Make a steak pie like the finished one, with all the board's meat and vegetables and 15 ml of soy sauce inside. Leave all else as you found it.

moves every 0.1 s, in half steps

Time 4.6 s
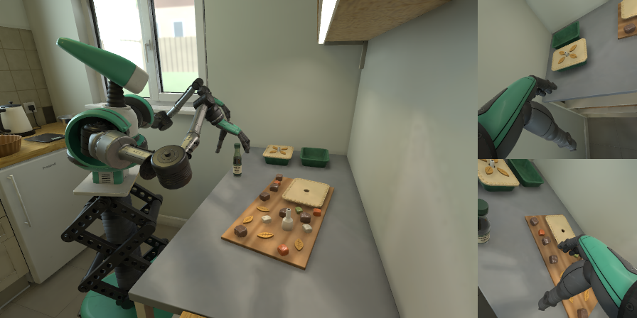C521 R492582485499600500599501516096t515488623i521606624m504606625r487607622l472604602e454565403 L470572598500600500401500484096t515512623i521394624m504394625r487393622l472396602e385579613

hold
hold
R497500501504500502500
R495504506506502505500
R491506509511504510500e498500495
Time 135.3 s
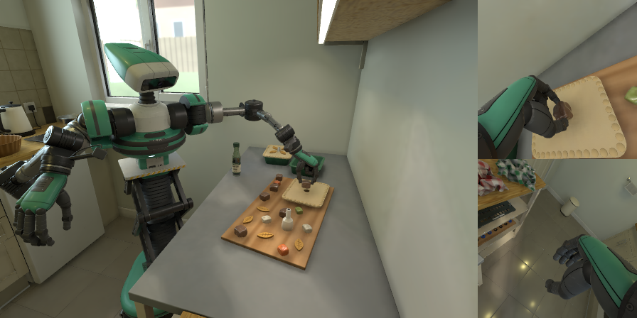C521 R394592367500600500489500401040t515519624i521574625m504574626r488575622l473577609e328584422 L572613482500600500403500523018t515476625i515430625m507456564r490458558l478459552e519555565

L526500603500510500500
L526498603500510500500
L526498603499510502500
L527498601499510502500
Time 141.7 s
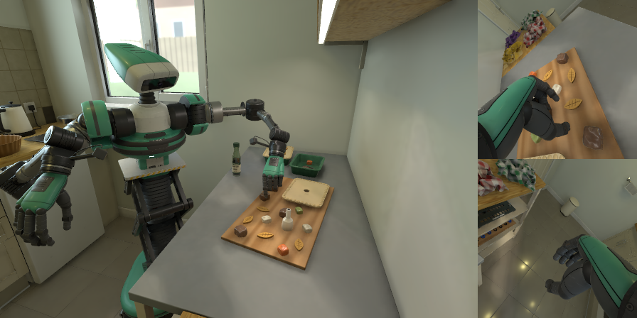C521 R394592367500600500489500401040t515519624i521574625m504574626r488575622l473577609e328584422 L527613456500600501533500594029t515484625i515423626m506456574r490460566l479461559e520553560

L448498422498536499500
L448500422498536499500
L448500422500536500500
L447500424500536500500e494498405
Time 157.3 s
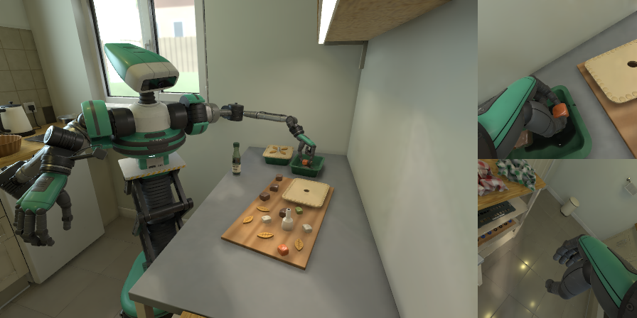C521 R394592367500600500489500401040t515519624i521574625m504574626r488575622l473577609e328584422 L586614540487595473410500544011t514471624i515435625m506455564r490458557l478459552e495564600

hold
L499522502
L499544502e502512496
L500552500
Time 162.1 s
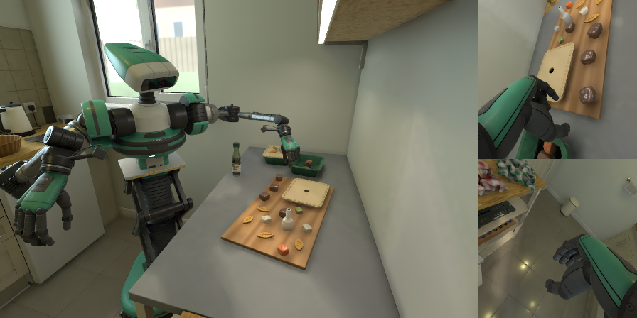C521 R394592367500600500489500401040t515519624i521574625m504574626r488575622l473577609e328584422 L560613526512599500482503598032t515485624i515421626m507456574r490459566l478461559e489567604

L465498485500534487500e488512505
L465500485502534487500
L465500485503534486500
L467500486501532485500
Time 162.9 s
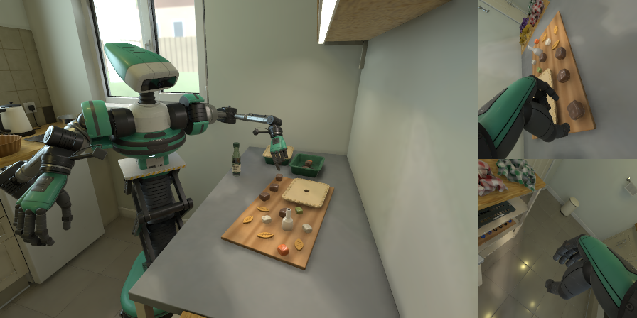C521 R394592367500600500489500401040t515519624i521574625m504574626r488575622l473577609e328584422 L549613521529595493524500597032t515485624i515421626m507456574r490459566l478461559e485569606

hold
hold
hold
L501516498500498500500
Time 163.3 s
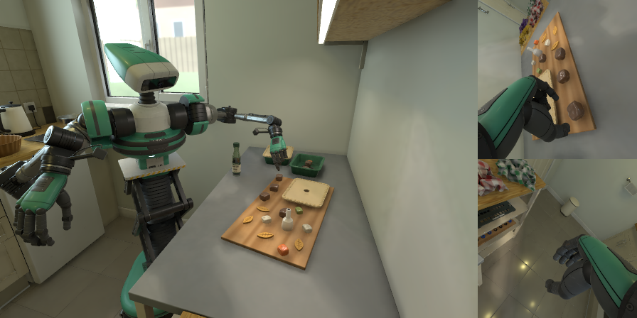C521 R394592367500600500489500401040t515519624i521574625m504574626r488575622l473577609e328584422 L549614521529595493523500597032t515485624i515421626m507456574r490459566l478461559e485569606

L500532496500496500500t500498500i500502500
L500540496500496500500t500495500i500505500m500500499r500500499e497506501
L499540497500496500500t500497500i500502500m499500500r500501500e497506501
L500536500t500495500i500505500e501504498
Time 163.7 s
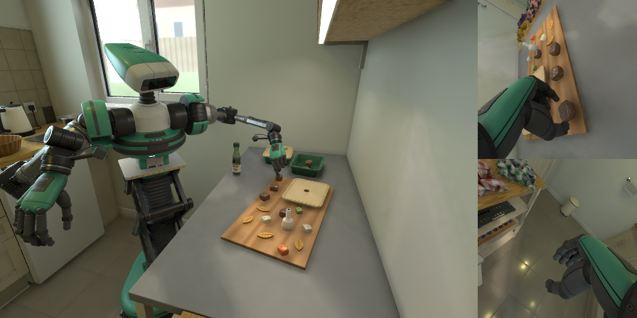C521 R394592367500600500489500401040t515519624i521574625m504574626r488575622l473577609e328584422 L549622520529596494521500598027t515482624i515424626m506456574r490460566l478461559e485569606

L499528502t500496500i500505500r500500501l500500501
L500516500
Lt500497500i500504499m500500499r500500499l501500500
Lt500499500i500501500m501500500r500500499
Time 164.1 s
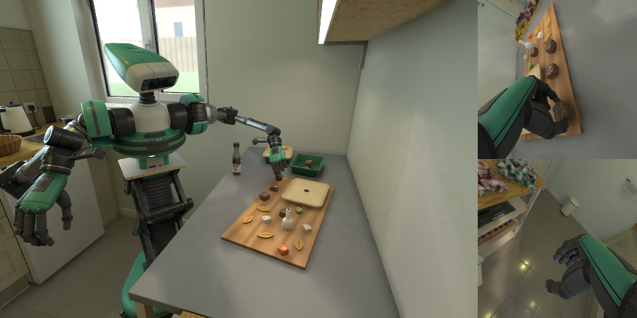C521 R394592367500600500489500401040t515519624i521574625m504574626r488575622l473577609e328584422 L549625520529596494521500598021t515478624i515429625m506457574r490460566l479461560e486570606

Lt500498500i500504500
Lt500494499i500508499m500500497r500499498l500500498
Lr500500497l500500497
Lt501492499i501508499m500500497
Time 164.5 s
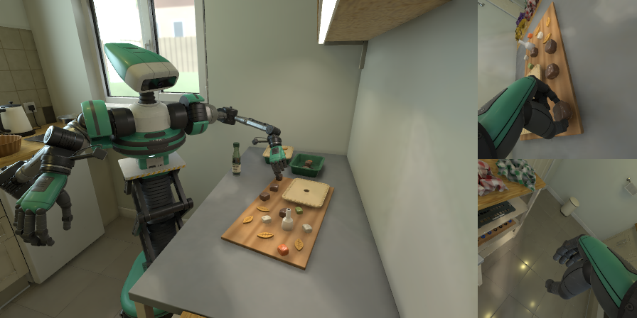C521 R394592367500600500489500401040t515519624i521574625m504574626r488575622l473577609e328584422 L549625520529596494521500598019t515478624i515431625m506456571r490460564l479460557e486570606

Li501507499m500500497r500500497l501500498
Lm500500497r500500497l501499498
Lm500500497l500499498
L499494502m500500497r500500497l500500498
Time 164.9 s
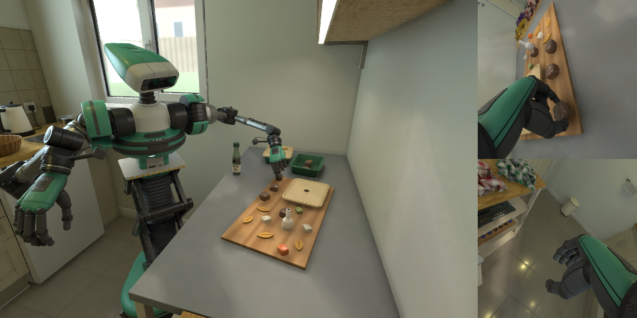C521 R394592367500600500489500401040t515519624i521574625m504574626r488575622l473577609e328584422 L549625520529596494521500598018t515477624i515431626m506456568r490460561l479460555e486570606

L499474502m500500497l500500498
L504454504500502500500
L518446518500504500500
L536448534500508500500m500499499r500499499l500499499
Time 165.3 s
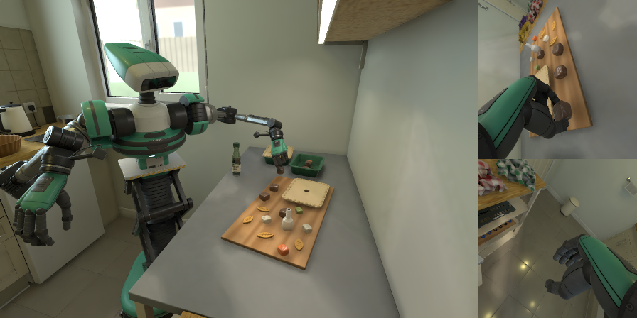C521 R394592367500600500489500401040t515519624i521574625m504574626r488575622l473577609e328584422 L551616523529596493523500597018t515477624i515431626m506456565r490460559l479460553e485569606

L556468553500512500500e517504488
L571488567500514500500e524508483
L577498575500516500500t500493498r500498499
L577500575502516501500
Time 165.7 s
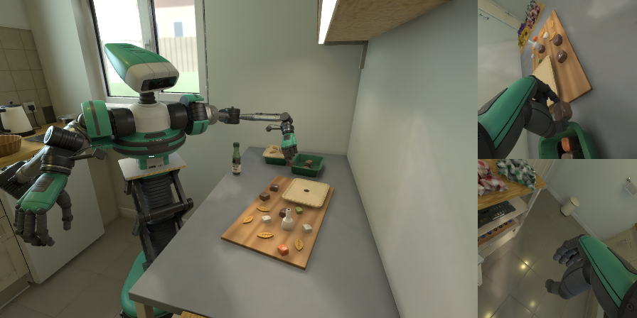C521 R394592367500600500489500401040t515519624i521574625m504574626r488575622l473577609e328584422 L566613538527596489534501594019t515477624i515431626m506455565r490458558l478459552e490570603

L572498570503516499500
L566500565501514498500
L552500553501510498500
L536500536503506499500
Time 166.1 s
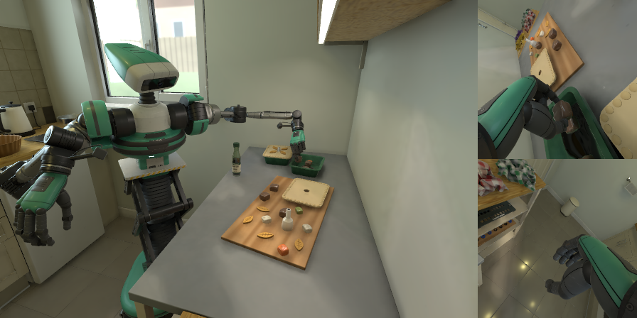C521 R394592367500600500489500401040t515519624i521574625m504574626r488575622l473577609e328584422 L579613550527595487542501591019t515477624i515431626m506455565r490458557l478459552e499566596

L518500518503504499500
hold
hold
L500498500
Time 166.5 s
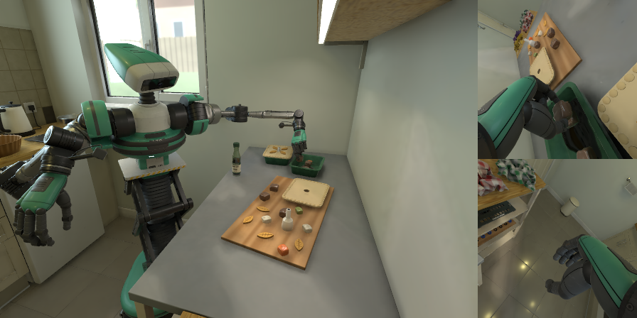C521 R394592367500600500489500401040t515519624i521574625m504574626r488575622l473577609e328584422 L580613551527596487544500590019t515477624i515431626m506455565r490458557l478459552e501565594

L499500502500498500500
L497506505500492500500
L495514511500488500500
L494526512500488500500
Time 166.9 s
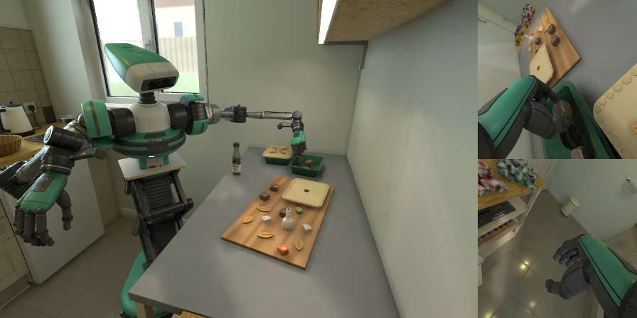C521 R394592367500600500489500401040t515519624i521574625m504574626r488575622l473577609e328584422 L580615553527596489538500592019t515477624i515431626m506455565r490458557l478459552e499566596

L495538511500488500500e486516511
L496542507e491516504
L499538502
L500530500
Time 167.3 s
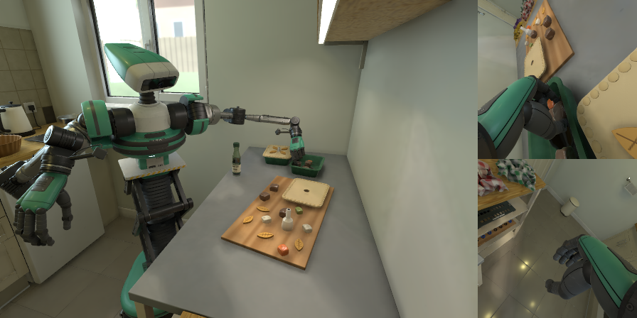C521 R394592367500600500489500401040t515519624i521574625m504574626r488575622l473577609e328584422 L579624554528596490534500594019t515477624i515431626m506455565r490458557l478459552e497568597

L500522500t500495500i501506499
L500510500t500498500i500502500
Lt500501500i500499500
Li500498500
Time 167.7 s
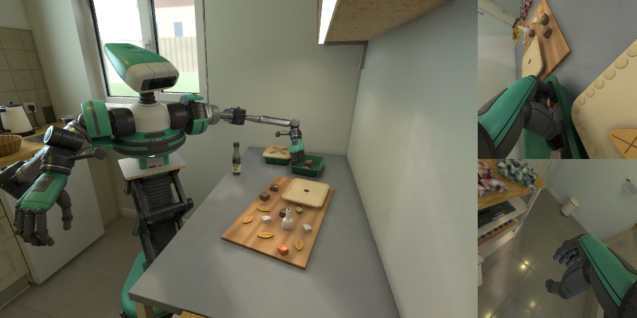C521 R394592367500600500489500401040t515519624i521574625m504574626r488575622l473577609e328584422 L579626554528596490534500594021t515478624i515430626m506455565r490458557l478459552e498569597

Lt500502500i500498500
Lt500502500i500498500
Lt500503500i500497500
Li500496500m500501502r500500502l500500502
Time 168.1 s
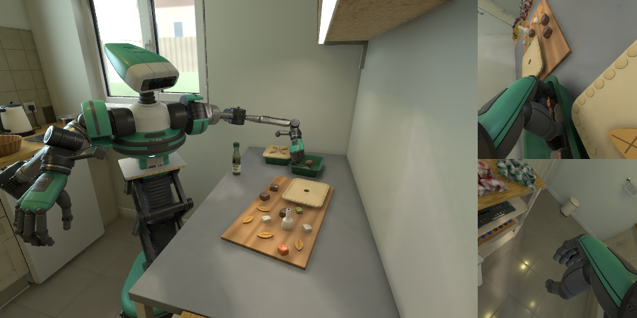C521 R394592367500600500489500401040t515519624i521574625m504574626r488575622l473577609e328584422 L579626554528596490534500594025t515481624i515427626m506455565r490458557l478459552e498569597

Lt500501500m500501505l500500503
Li500499499m500500506r500503504l501502505
Lm500500506r500503504
Lm500500505r500502504l500501502
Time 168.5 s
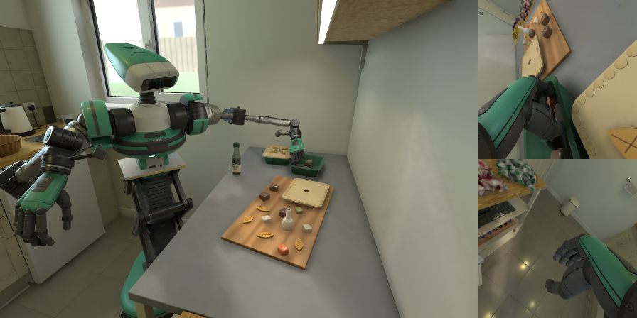C521 R394592367500600500489500401040t515519624i521574625m504574626r488575622l473577609e328584422 L579626554528596490534500594026t515481624i515425625m506456571r490460562l479461557e498569597

Ll500500502
Lr500500502l500500502
Lm500500501r500500502
L500496500
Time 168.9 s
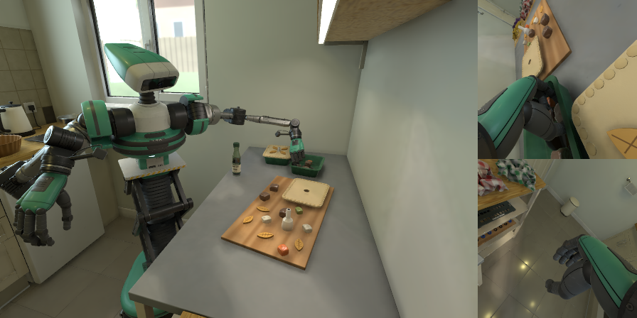C521 R394592367500600500489500401040t515519624i521574625m504574626r488575622l473577609e328584422 L579626554528596490534500594025t515481624i515425625m506457574r490460565l479461559e498569597

L500476500r500499502
L499454497t500502500i499499500
L497444487500498500500
L494448472500496500500i500499500
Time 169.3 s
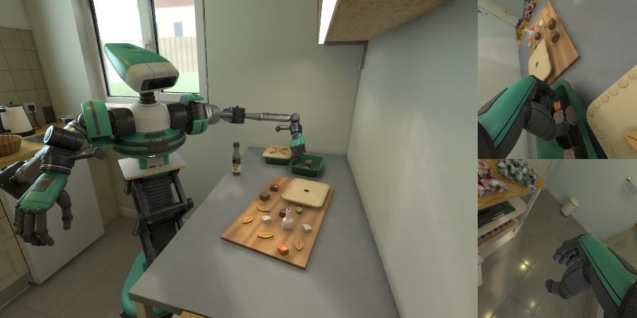C521 R394592367500600500489500401040t515519624i521574625m504574626r488575622l473577609e328584422 L579617552528596490533500594027t515483624i515424625m506457574r490460566l479461559e497568598

L491468439500492500500
L488488409500488500500
L484498395500486500500
L482500394500486500500
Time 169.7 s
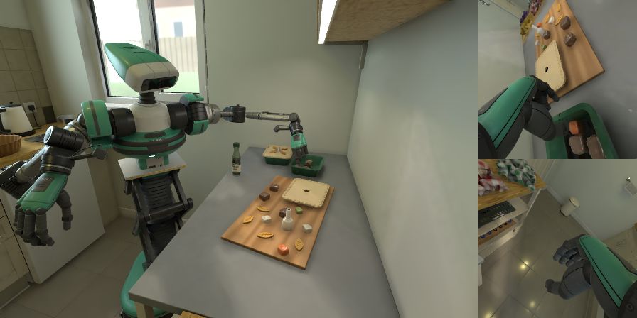C521 R394592367500600500489500401040t515519624i521574625m504574626r488575622l473577609e328584422 L576614533529596494525499597028t515483624i515424625m506457574r490460566l479461559e498566597

L482500394498486499500e516492486
L482500394498486499500e525492477
L484500393498486499500e531486471
L484500395500486500500e533482465
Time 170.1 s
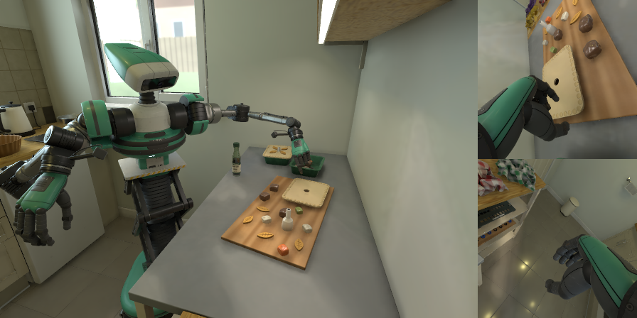C521 R394592367500600500489500401040t515519624i521574625m504574626r488575622l473577609e328584422 L573614510529596496514499599028t515483624i515424625m506457574r490460566l479461559e503563592

L482500394500486500500
L482500394498486499500
L484500395498486499500
L484500395498488499500
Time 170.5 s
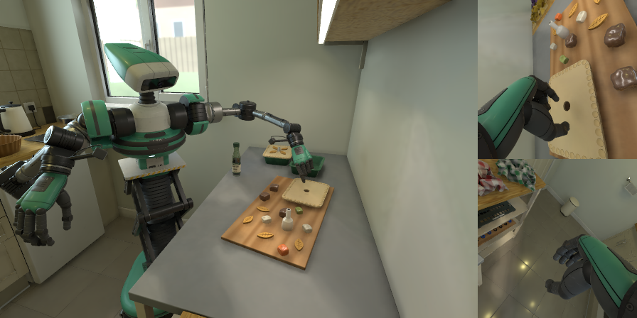C521 R394592367500600500489500401040t515519624i521574625m504574626r488575622l473577609e328584422 L569614487529596499504499600028t515483624i515424625m506457574r490460566l479461559e511558582

L484500395498488499500
L484500395500486500500
L484498395500486500500
L484498395498486499500e526474414
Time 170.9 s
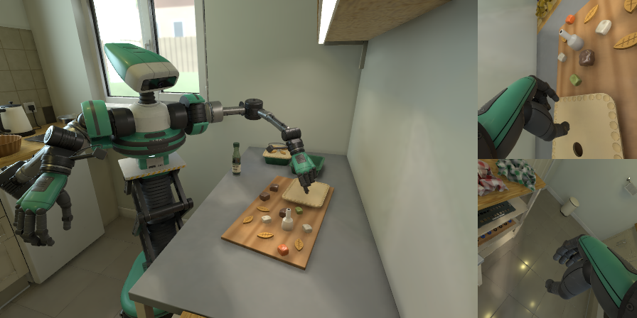C521 R394592367500600500489500401040t515519624i521574625m504574626r488575622l473577609e328584422 L565614464529596502494500600028t515483624i515424625m506457574r490460566l479461559e519553565

L484498395498486499500
L484498393500486500500
L484500395500484500500
L485500396499484497500
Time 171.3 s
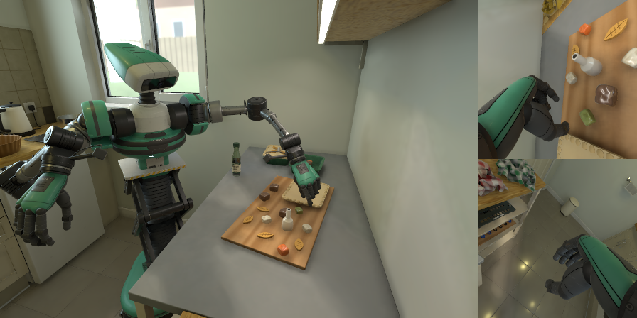C521 R394592367500600500489500401040t515519624i521574625m504574626r488575622l473577609e328584422 L562614441529596506483499598028t515483624i515424625m506457574r490460566l479461559e522549543

L485500401499486497500
L488498409498488499500e484494402
L491498430500490500500
L493496452
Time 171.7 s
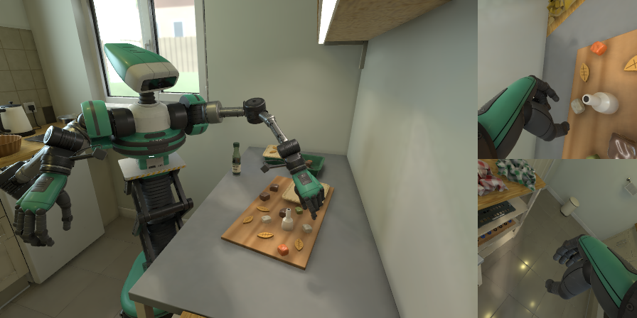C521 R394592367500600500489500401040t515519624i521574625m504574626r488575622l473577609e328584422 L559614423528596508475499597028t515483624i515424625m506457574r490460566l479461559e519548523

L497498476
L500500496498498499500
hold
hold
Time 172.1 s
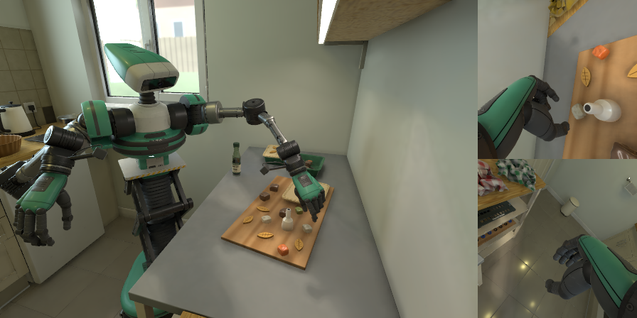C521 R394592367500600500489500401040t515519624i521574625m504574626r488575622l473577609e328584422 L559614421528596508474500596028t515483624i515424625m506457574r490460566l479461559e518548520

L500498500
hold
L497508501
L492522503500496500500
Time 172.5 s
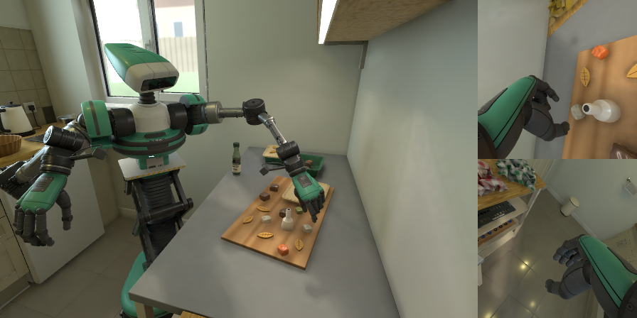C521 R394592367500600500489500401040t515519624i521574625m504574626r488575622l473577609e328584422 L558615421528596508473500596028t515483624i515424625m506457574r490460566l479461559e518548520

L489536504t500498500i500501500
L491540500500496500500t501493500i501505500m500500498r500500498l500500499
L496540500t500495500i500504500m499500500r499500500l500500501
L497534501t500496500i500504500m500500501
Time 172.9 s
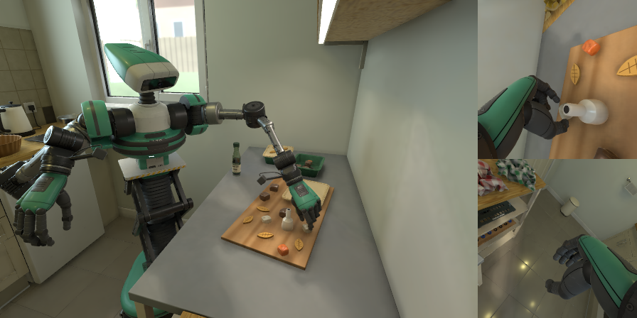C521 R394592367500600500489500401040t515519624i521574625m504574626r488575622l473577609e328584422 L557624421528596509471500596021t515478624i516428625m506457573r490460566l478461559e518551519

L499524502t500497500i499503500m500500501r500500501
Lt500497500i500503500
Lt500501500i499500500
Lt500496499i500504499m500500498r500500498l501500498
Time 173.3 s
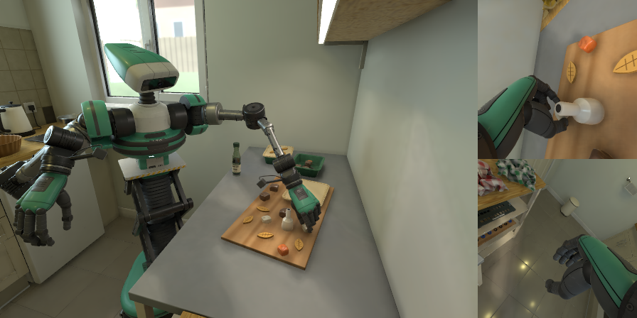C521 R394592367500600500489500401040t515519624i521574625m504574626r488575622l473577609e328584422 L557626421528596508471500596018t515476624i515429625m506457574r490460566l478461560e518553518

Lt500499500i500501500m500499500r500501500l501500500
Lt500496500i500503500m500500501
Lt500501500i500499500m500500501r500500501
Lt500496499i500504499m500500499r500499499l500500499
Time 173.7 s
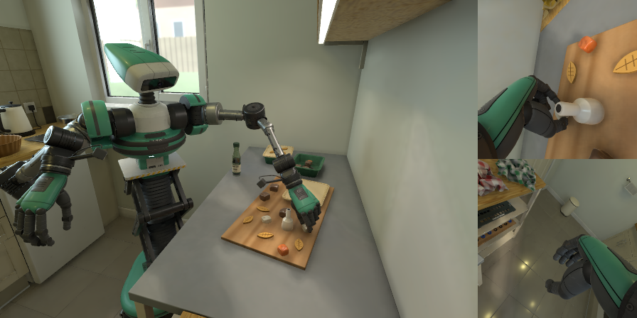C521 R394592367500600500489500401040t515519624i521574625m504574626r488575622l473577609e328584422 L557626421528596508471500596016t515475624i515430625m506457574r490460566l479461560e518553518

Lt500494499i501506499m500500497r500500497l500500497
Lm500500497r500500497
Lm500500497r500500497l500500497
Lt500494499i500506499m500500497r500500497l500500498
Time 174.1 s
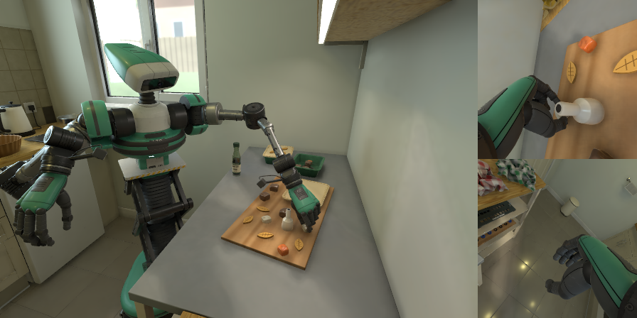C521 R394592367500600500489500401040t515519624i521574625m504574626r488575622l473577609e328584422 L557626421528596508471500596014t515473624i516432625m506456570r490460563l479461556e518553518

Lm500500497r500500497l500500498
Lm500500497r500500497l501499498
L500496500
L501476503t501494499m500500497r500499498l500499498e501484503
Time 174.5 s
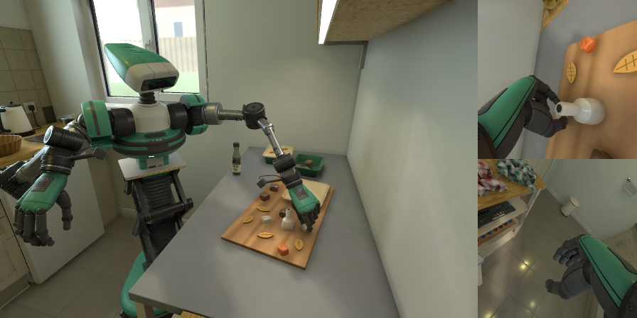C521 R394592367500600500489500401040t515519624i521574625m504574626r488575622l473577609e328584422 L557625421528596509471500596014t515473624i515432625m506456567r491460560l479460554e518553518

L501454507
L503442524500504500500
L508448547500508500500t500494499i501506499m500499499r499499499l500499499
L514466574500510500500
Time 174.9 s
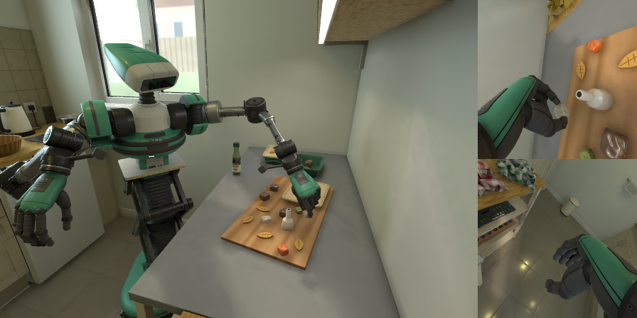C521 R394592367500600500489500401040t515519624i521574625m504574626r488575622l473577609e328584422 L558614428529595507475500597014t515473624i515432625m506456565r490459558l478459553e520548526

L516486596500512500500
L516498605502514501500
L516500605502514501500e501506599
L516500605502514501500
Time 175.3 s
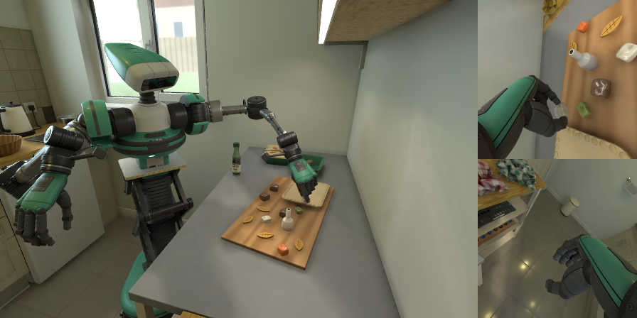C521 R394592367500600500489500401040t515519624i521574625m504574626r488575622l473577609e328584422 L562613451530595505484500599014t515473624i515432625m506455565r490459558l478458552e522549548

L517498603499514502500
L518502606499514502500
L519500604500516500500
L517500603502516501500
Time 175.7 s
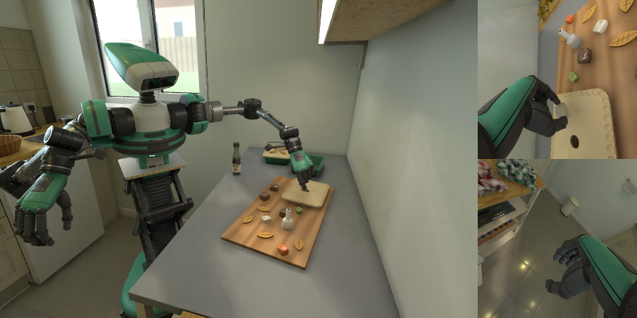C521 R394592367500600500489500401040t515519624i521574625m504574626r488575622l473577609e328584422 L565614473530595501496501600014t515473624i515432625m506455565r490459558l478458552e518554569

L517500603502514501500
L519498604502514501500
L519500604502514501500e460530561
L519500604500514500500e462532553
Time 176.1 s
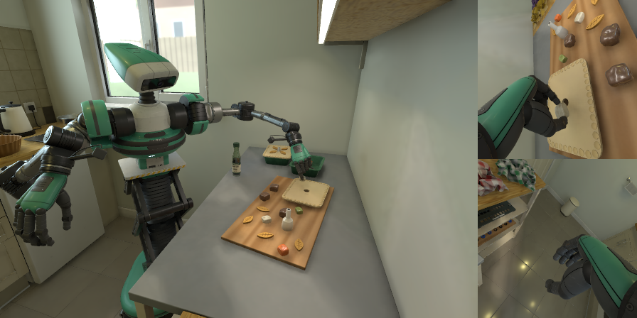C521 R394592367500600500489500401040t515519624i521574625m504574626r488575622l473577609e328584422 L569614496530595498507500600014t515473624i515432625m506455565r490459558l478458552e510559585

L517500603500514500500e464530545
L517498603502514501500e465524538
L519500604502514501500
L519500604502514501500
